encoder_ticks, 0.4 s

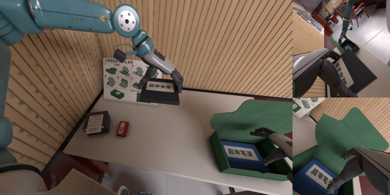R joints 101 82 -122 121 23 -28 67, 481 -341 911, 25 6 -97, 94 22 25, 96, tips 15 -10 124, 21 102 125, 4 104 125. L joints 134 42 -116 108 -50 47 157, 445 94 1117, 0 0 -100, -25 97 0, 96, tips 16 24 117, 22 -116 118, 5 -116 123. Torso joints 303. Base. Head 22 44. Camera 146 30 1363, 67 27 -69, 37 -93 0
3202,2986,664,3425,2311,1727,2814,96,15,-10,124,21,102,125,4,104,125,3578,2523,723,3282,1474,2585,3834,96,16,24,117,22,-116,118,5,-116,123,303,0,0,2048,2294,2547

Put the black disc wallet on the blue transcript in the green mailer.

3202,2987,663,3423,2312,1730,2813,96,15,-10,125,21,104,125,4,104,126,3577,2521,724,3281,1474,2584,3834,96,13,17,119,21,-102,123,5,-97,126,303,-4,-28,2048,2292,2547
